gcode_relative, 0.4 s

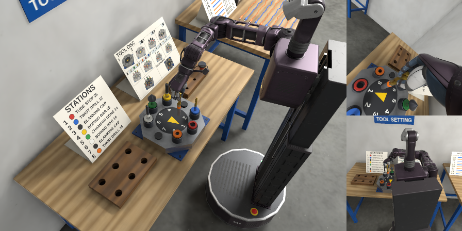R 453 129 1067, 0 -1 -100, 37 93 -1, 10, tips 12 25 104, 20 47 106, 5 49 105, -9 36 47, -18 35 43. Base. Camera 220 920 1997, 19 -58 -79, -95 -32 1

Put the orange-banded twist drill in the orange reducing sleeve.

G91 G1 X-14.4 Y60.5 Z-19.9 A-0.2 B0.3 C10.1 S0.0
